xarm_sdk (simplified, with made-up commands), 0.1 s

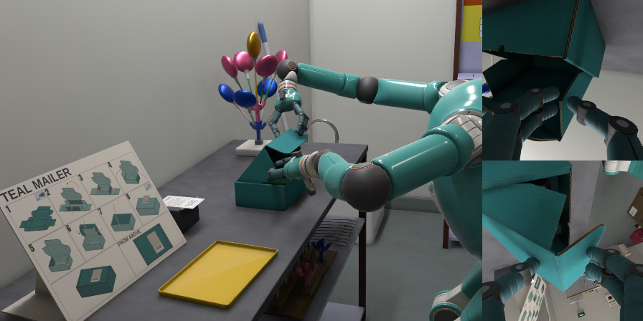R 581 -69 186, -18 65 -74, -96 4 27, 55, tips 0 -36 146, 12 36 147, -12 36 147. L 558 120 127, 76 -59 -27, 56 81 -18, 10, tips 0 14 145, 12 -12 147, -12 -13 147. Base. Camera 78 1544 593, 37 -89 -28, -93 -37 -6
right.set_servo_cartesian([580.6, -69.4, 186.3, 159.8, 37.8, -105.2])
right.set_gripper_position(372)
right.move_thumb(0.0, -36.4, 145.8)
right.move_index(11.5, 36.0, 146.5)
right.move_middle(-11.5, 35.7, 146.8)
left.set_servo_cartesian([557.9, 119.6, 127.2, -147.4, 71.0, 176.6])
left.set_gripper_position(65)
left.move_thumb(0.0, 14.0, 145.2)
left.move_index(11.5, -12.1, 146.6)
left.move_middle(-11.5, -13.4, 147.2)
base.move(0.0, 0.0, 0.0)

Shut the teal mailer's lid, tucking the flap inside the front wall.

right.set_servo_cartesian([580.2, -69.4, 185.8, 159.7, 37.8, -105.3])
right.set_gripper_position(377)
right.move_thumb(0.0, -37.3, 144.8)
right.move_index(11.5, 35.8, 146.5)
right.move_middle(-11.5, 36.0, 146.8)
left.set_servo_cartesian([547.6, 146.5, 127.2, -163.4, 69.5, 156.8])
left.set_gripper_position(157)
left.move_thumb(0.0, 20.1, 145.2)
left.move_index(11.5, -19.4, 146.6)
left.move_middle(-11.5, -19.7, 146.8)
base.move(0.1, 0.1, 0.0)
